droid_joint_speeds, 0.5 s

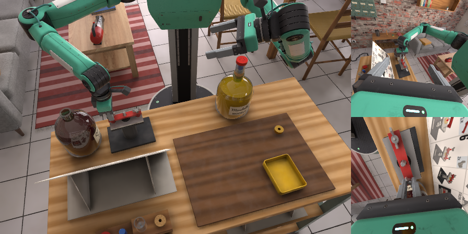R joints 87 56 -94 104 -94 84 -51, 576 -314 172, 1 0 -100, 99 15 1, 14. L joints 69 25 -30 91 -65 87 -37, 587 62 516, -18 -92 -36, -98 20 -3, 110. Torso joints 698. Base. Camera 1185 -40 975, -59 -2 -81, 2 100 -4

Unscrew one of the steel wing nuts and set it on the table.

[0.01, -0.01, -0.01, -0.01, 0.00, 0.01, -0.50, 0.62, 0.00, 0.00, 0.00, -0.01, 0.00, 0.00, 0.00, 0.00, -0.002, 0.000, 0.000, 0.000]
